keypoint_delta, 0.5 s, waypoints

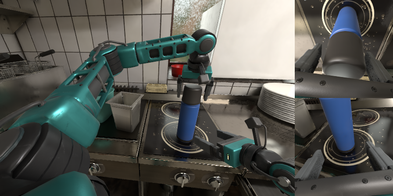R 225 315 325, -31 36 88, 94 0 33, 94. L 185 202 449, 10 96 26, -95 1 31, 94. Camera 427, 0 43 90, 100 0 0

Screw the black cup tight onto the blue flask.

R500500500 L512496521487509345452510555
